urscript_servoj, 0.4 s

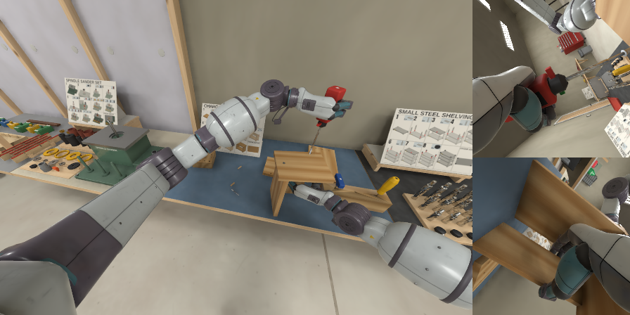R joints 62 59 -68 109 -114 -14 82, 744 -151 923, 98 18 1, -18 98 -1, 73, tips 21 9 153, 30 103 155, 6 103 155. L joints 87 16 -52 81 -49 50 35, 791 -231 1224, 50 -86 -4, 86 50 -12, 0, tips 13 -56 141, 27 -38 131, 8 -43 97. Torso joints 473. Base. Head 13 41. Camera 202 18 1443, 74 17 -66, 22 -98 0
servoj([1.0826, 1.0265, -1.1873, 1.9024, -1.9938, -0.2386, 1.4278]) # right
rq_move(98) # right
set_thumb([0.021, 0.009, 0.153]) # right
set_index([0.030, 0.103, 0.155]) # right
set_middle([0.006, 0.103, 0.155]) # right
servoj([1.5246, 0.2814, -0.9091, 1.4183, -0.8605, 0.8659, 0.6073]) # left
rq_move(255) # left
set_thumb([0.013, -0.056, 0.141]) # left
set_index([0.027, -0.038, 0.131]) # left
set_middle([0.008, -0.043, 0.097]) # left
set_torso([0.473])
set_base([0.000, 0.000, 0.0000])
set_head([0.2219, 0.7142])

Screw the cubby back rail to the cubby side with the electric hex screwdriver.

servoj([1.0784, 1.0262, -1.1818, 1.9048, -1.9897, -0.2323, 1.4191]) # right
rq_move(130) # right
set_thumb([0.022, 0.052, 0.146]) # right
set_index([0.029, 0.075, 0.151]) # right
set_middle([0.005, 0.088, 0.152]) # right
servoj([1.5044, 0.2836, -0.9058, 1.4181, -0.8549, 0.8680, 0.5938]) # left
set_thumb([0.018, -0.076, 0.132]) # left
set_index([0.027, -0.035, 0.128]) # left
set_middle([0.009, -0.039, 0.093]) # left
set_base([0.000, 0.000, -0.0002])
